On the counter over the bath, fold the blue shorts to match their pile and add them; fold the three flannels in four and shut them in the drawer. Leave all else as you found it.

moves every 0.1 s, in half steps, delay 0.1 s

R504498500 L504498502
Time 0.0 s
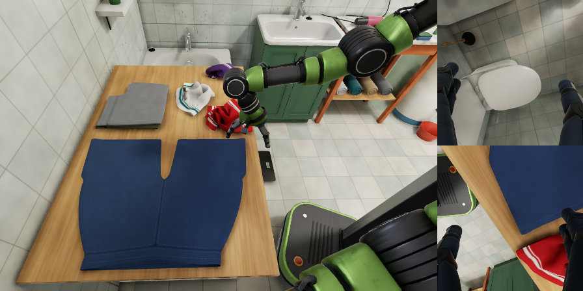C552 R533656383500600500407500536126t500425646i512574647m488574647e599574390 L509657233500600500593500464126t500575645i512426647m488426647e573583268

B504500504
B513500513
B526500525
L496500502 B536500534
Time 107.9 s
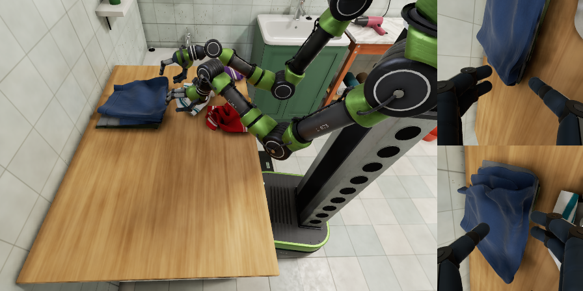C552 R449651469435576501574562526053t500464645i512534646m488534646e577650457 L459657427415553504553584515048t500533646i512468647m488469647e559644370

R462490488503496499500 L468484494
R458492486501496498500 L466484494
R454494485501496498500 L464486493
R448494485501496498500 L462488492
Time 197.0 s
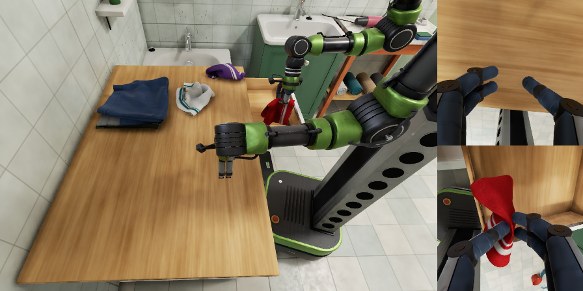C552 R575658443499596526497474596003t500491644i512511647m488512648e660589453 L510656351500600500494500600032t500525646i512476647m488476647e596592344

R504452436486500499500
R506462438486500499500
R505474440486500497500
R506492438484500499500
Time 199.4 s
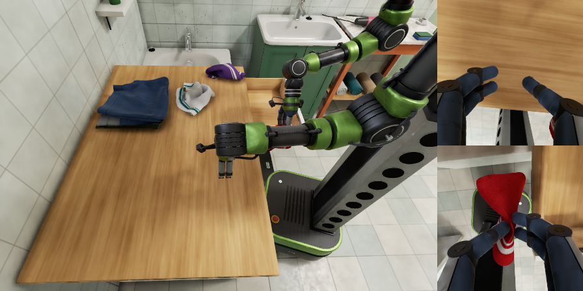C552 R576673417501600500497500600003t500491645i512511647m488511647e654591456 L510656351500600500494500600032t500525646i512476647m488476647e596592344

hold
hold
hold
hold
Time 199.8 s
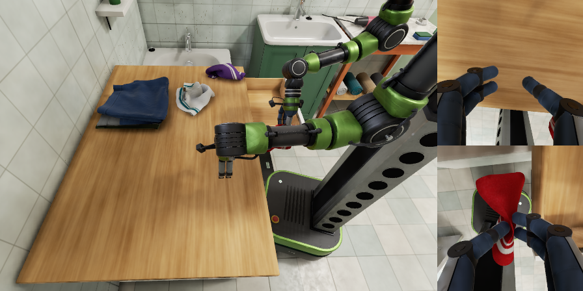C552 R576673417501600500497500600003t500491645i512511647m488511647e655591456 L510656351500600500494500600032t500525646i512476647m488476647e596592344

hold
hold
hold
hold
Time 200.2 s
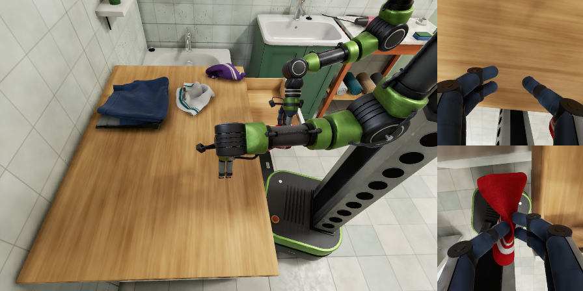C552 R576673417501600500497500600003t500491645i512511647m488511647e655591456 L510656351500600500494500600032t500525646i512476647m488476647e596592344

hold
hold
hold
R501504506
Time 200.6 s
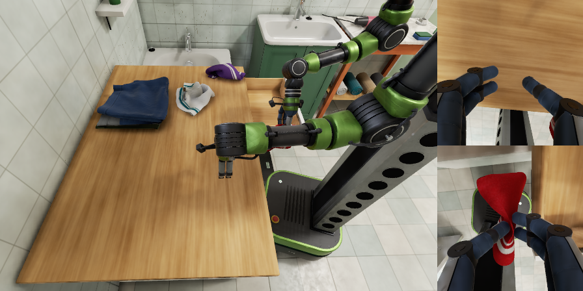C552 R576673417501600500497500600003t500491645i512511647m488511647e655591456 L510656351500600500494500600032t500525646i512476647m488476647e596592344

R502508513
R503512519
R502514523
R501516527500502502500
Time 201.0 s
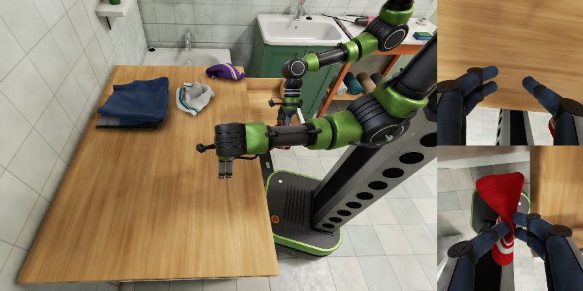C552 R576674419501600500497500600003t500491645i512511647m488511647e655591455 L510656351500600500494500600032t500525646i512476647m488476647e596592344

R500516531
R502516533
R502516535
R501514539498500500500
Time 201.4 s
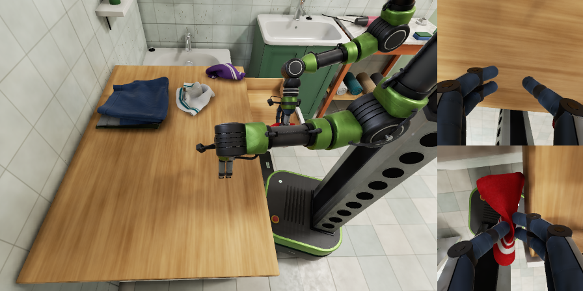C552 R576677424500600500498500600003t500491645i512511647m488511647e655591454 L510656351500600500494500600032t500525646i512476647m488476647e596592344

R500514543
R500512545498500500500
R499512547498500502500
R499510549496500501500
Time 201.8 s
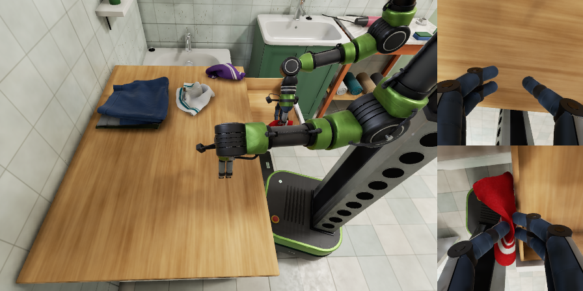C552 R575679431500600499498501600003t500491645i512511647m488511647e655591452 L510656351500600500494500600032t500525646i512476647m488476647e596592344

R501512549
R501514549496500499500
R501516547
R499520547
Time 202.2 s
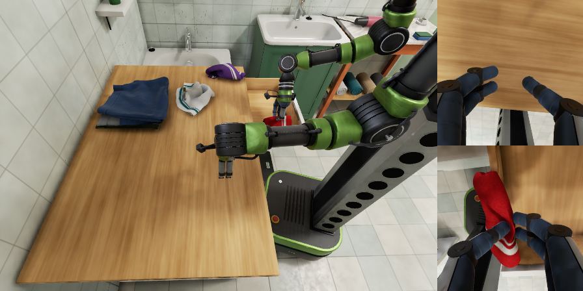C552 R575682439500600496498504600003t500491645i512511647m488511647e653591449 L510656351500600500494500600032t500525646i512476647m488476647e596592344

R500522545
R500524543500500500500
R501524541
R499524536498500500500
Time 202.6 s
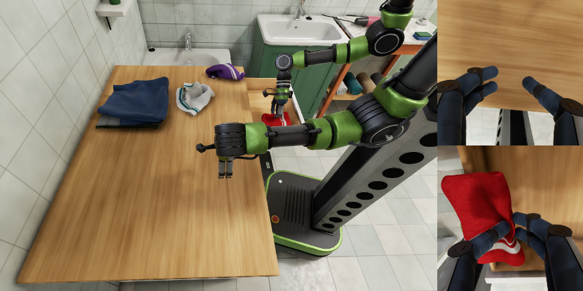C552 R575685447500600495498505600003t500491645i512511647m488511647e650591448 L510656351500600500494500600032t500525646i512476647m488476647e596592344

R502524535
R500524531498500500500
R501522529
R501522525
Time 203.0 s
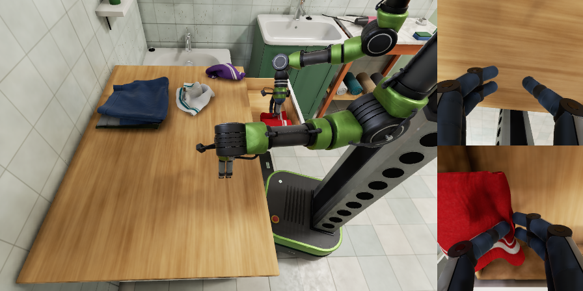C552 R575690453500600494498506600003t500491645i512511647m488511647e645592449 L510656351500600500494500600032t500525646i512476647m488476647e596592344

R500522522498500502500
R501520518
R501518514
R500510510
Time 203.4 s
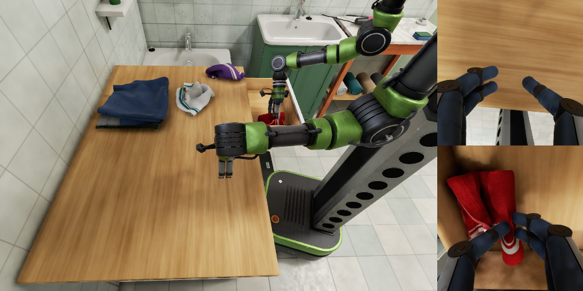C552 R575694457500600493498507600003t500491645i512511647m488511647e641592450 L510656351500600500494500600032t500525646i512476647m488476647e596592344

hold
hold
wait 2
R503504507
R502508513
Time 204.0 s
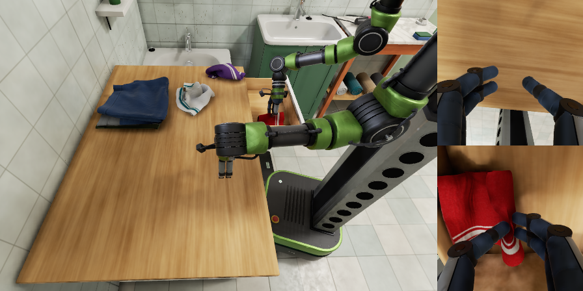C552 R575695458500600493498507600003t500491645i512511647m488511647e640592450 L510656351500600500494500600032t500525646i512476647m488476647e596592344

R501512518
R500514522500498498500
R501514525
R501516529
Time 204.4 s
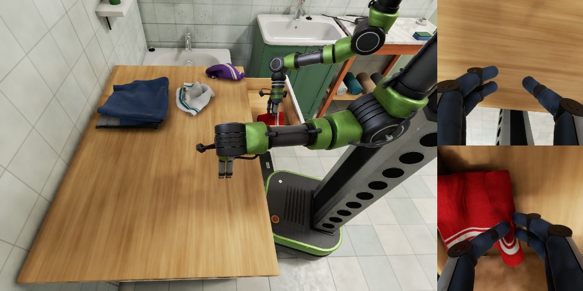C552 R575697461500600493498507600003t500491645i512511647m488511647e638592451 L510656351500600500494500600032t500525646i512476647m488476647e596592344

R500516531
R500516535
R501514537
R499512540
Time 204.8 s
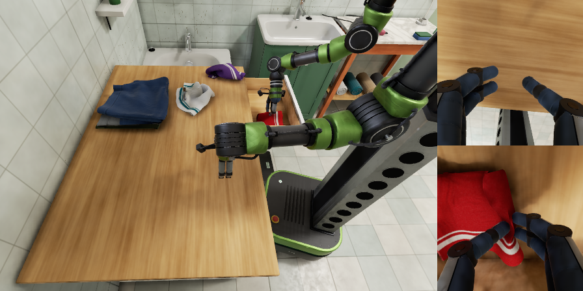C552 R575700466501600493497507600003t500491645i512511647m488511647e633592454 L510656351500600500494500600032t500525646i512476647m488476647e596592344

R500510543
R499510547502500500500
R501508549504500501500
R499508551506500499500
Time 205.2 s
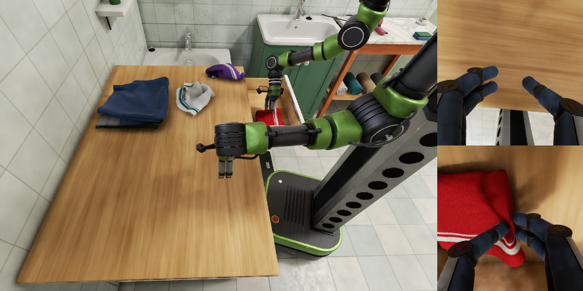C552 R574702473501600493497507600003t500491645i512511647m488511647e628591458 L510656351500600500494500600032t500525646i512476647m488476647e596592344

R501506551508500500500
R498506553508500500500
R500504553508500501500
R498504555508500501500
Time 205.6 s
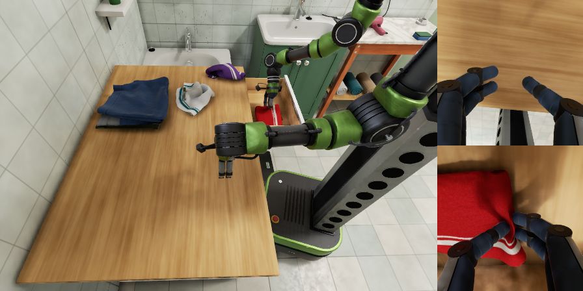C552 R574703482501600497497503600003t500491645i512511647m488511647e624591462 L510656351500600500494500600032t500525646i512476647m488476647e596592344

R500504553508500500500
R498502553510500500500
R499502551510500500500
R499502549510500500500
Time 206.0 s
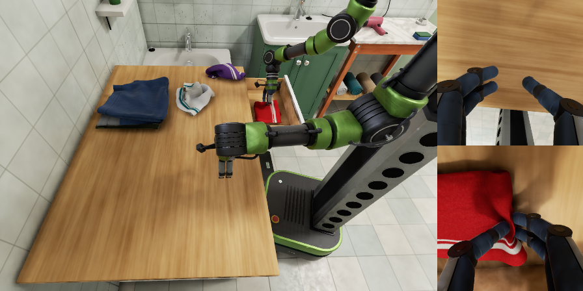C552 R574704491500600501497499600003t500491644i512511647m488511647e621589466 L510656351500600500494500600032t500525646i512476647m488476647e596592344

R499502547508500500500
R502502545508500500500
R500502545508500501500
R501504541508500501500
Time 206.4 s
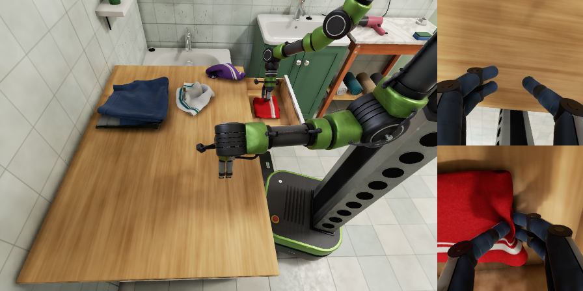C552 R574705500500600506497494600003t500491644i512511647m488511647e618588470 L510656351500600500494500600032t500525646i512476647m488476647e596592344

R499504538508500500500
R500504535508500500500
R500502533508500500500
R501504527508500501500
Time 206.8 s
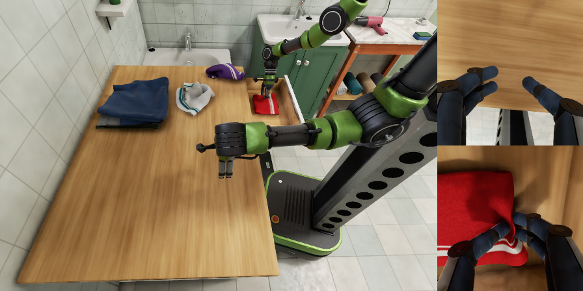C552 R573705507500599511497489599003t500492644i512511647m488511648e615586475 L510656351500600500494500600032t500525646i512476647m488476647e596592344

R501504525508500501500
R500504520
R501502514
hold
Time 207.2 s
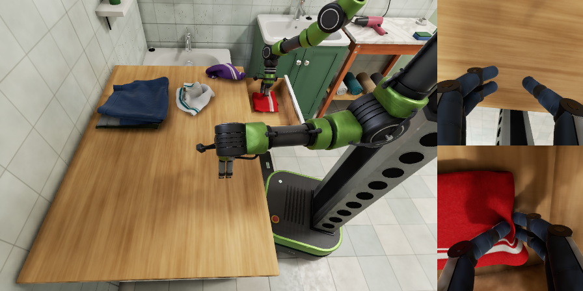C552 R573705511500599515497485599003t500492644i512511647m488512648e614585477 L510656351500600500494500600032t500525646i512476647m488476647e596592344

hold
hold
R502500498
Rt500513493i500487493m500486493
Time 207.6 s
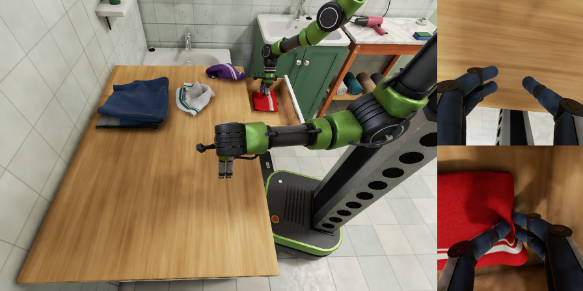C552 R573705512500599515497485599003t500492644i512511647m488512648e614585478 L510656351500600500494500600032t500525646i512476647m488476647e596592344

R503498496t500498499i500499498m500499497
R503496496t500488501i500508499m500508499
R503494494t500486502i500509500m500509499 L499496504
R503490494t500486502i500509500m500509500 L499492508500498502500
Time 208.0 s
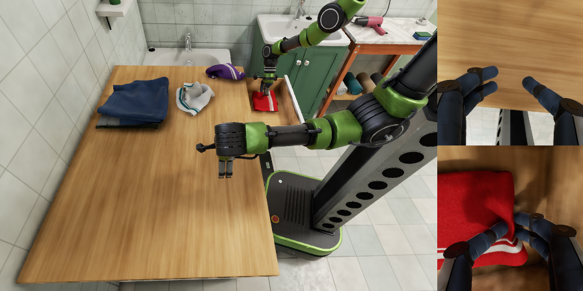C552 R573705512500599515497485599012t500486644i512515646m488515646e614586477 L510656351500600500494500600032t500525646i512476647m488476647e596592344

R501484494t500490502i500504500m500504500 L496488511
R501480494t500492501 L495484515500496500500
R501474492502500500500 L494482519500494500500
R501470492504500501500t500499500 L491480525500494500500
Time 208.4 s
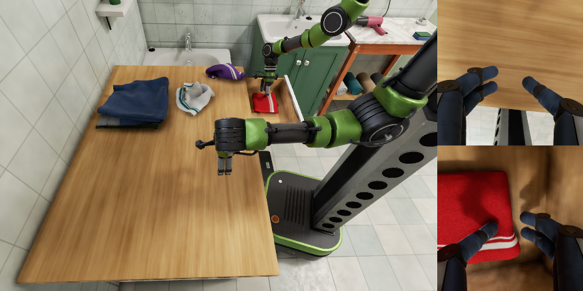C552 R573702511500599515497485599030t500474646i512521646m488521646e617587473 L509654353500600500492500600032t500525646i512476647m488476647e596592344

R504464491504500499500t500504500 L491478529500494500500
R503460493506500499500t500505500 L488474530502492500500
R502456490 L487472534502492500500
R502452488506500501500t500502500 L487472536502490500500
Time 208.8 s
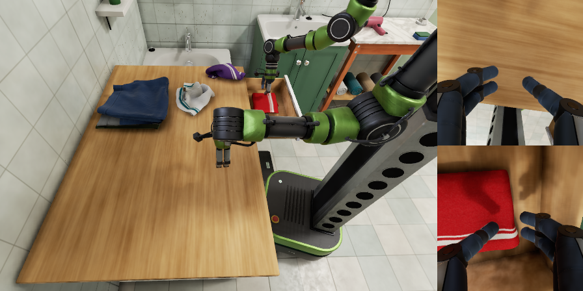C552 R573696510500598518497482598027t500477646i512521646m488521646e622590467 L507650358500600500488500599032t500525646i512476647m488476647e596592345

R502448488506500501500 L484470542500490500500
R502444488506500501500 L484468544500490500500
R500440488506500501500 L483468548500490500500
R496436487506500503500 L483468550500490502500
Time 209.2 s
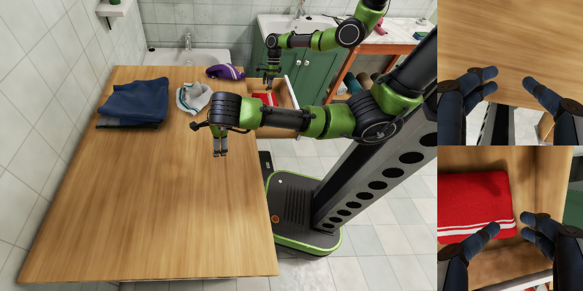C552 R573687508500598521497479598026t500478646i512521646m488521646e629591460 L504645366500600500482500598032t500525646i512476647m488476647e594591346

R495432485507500507500 L480468553500488502500
R491428484506500509500 L479468557502488500500
R485426485506500513500 L479470559502488500500
R480424486505500515500 L478474561500488500500
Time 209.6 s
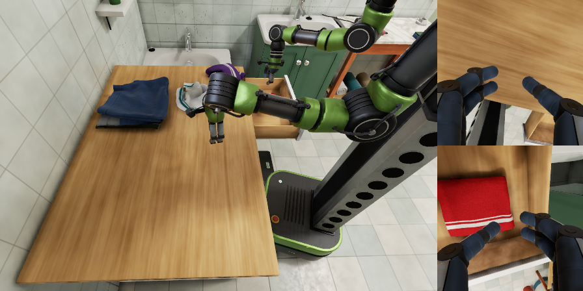C552 R572676506496597525498475597026t500478646i512521646m488521646e635592454 L500640375500600500476500597032t500525646i512476647m488476647e591591347

R477424483503500517500 L476474563500488500500
R475422483503500517500 L476472565500488500500
R471422482503500517500 L475472567502488500500
R469424480501500514500 L475472569502488502500
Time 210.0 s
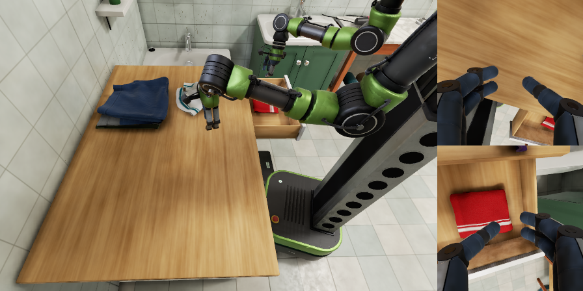C552 R567663503487595527501473596026t500478646i512521646m488521646e640592450 L496636386500600499469501595032t500525646i512476647m488476647e586590350

R465426479501500514500 L475474571502488502500
R461426479499498514500 L475476571500490500500
R455428477499498516500 L473478570500490500500
R450430474499498516500 L475480571500490500500
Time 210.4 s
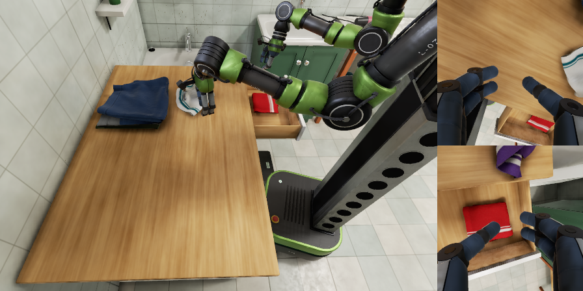C552 R561650500479594528503472596026t500478646i512521646m488521646e642592448 L492631398500600500462500593032t500525646i512476647m488476647e580588354

R446432476499498514500 L475480571502488502500
R444434475499498514500 L477482569502488500500
R442438475500496512500 L479486567502488500500
R442442475500496510500 L480488565500490500500
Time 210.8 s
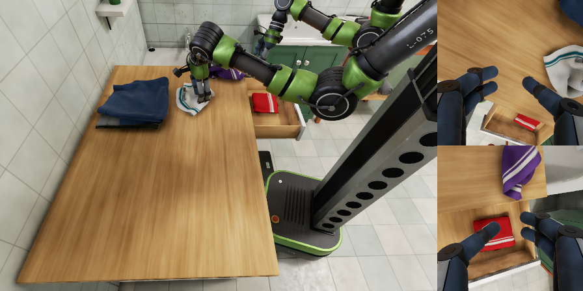C552 R551638496470591527504473596026t500478646i512521646m488521646e640592450 L487629410500600500456500590032t500525646i512476647m488476647e574585359

R443446477 L482490562500490502500
R443448479502498502500 L482492562500490502500
R443452479500496502500 L483494558500490500500
R443454479 L483494556502490500500
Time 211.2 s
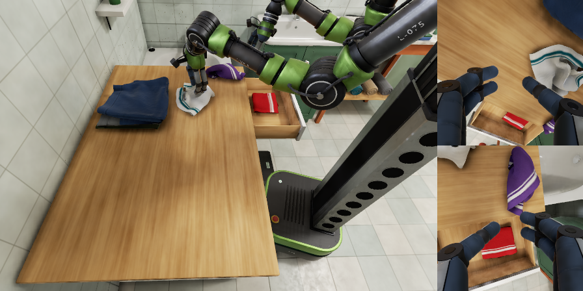C552 R541629492467590528503472596026t500478646i512521646m488521646e635592453 L484627422500600499451500587032t500525646i512476647m488476647e569582365

R445458480498496500500 L486494552502492500500
R444462481498496500500 L488494551502492502500
R448466482496496499500 L489494547500492502500
R450470485496496499500 L492496543500492500500
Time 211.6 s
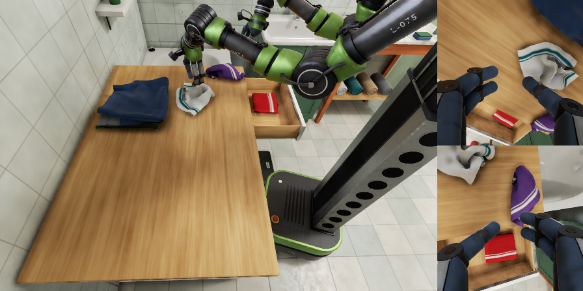C552 R531622489467591526501473596026t500478646i512521646m488521646e626591457 L481627431500600500446500584032t500525646i512476647m488476647e565579370

R452472485496496499500 L491496537500492500500
R454474485496494499500 L494498533
R457476488 L494496529500494500500
R461480489498496500500 L495498526
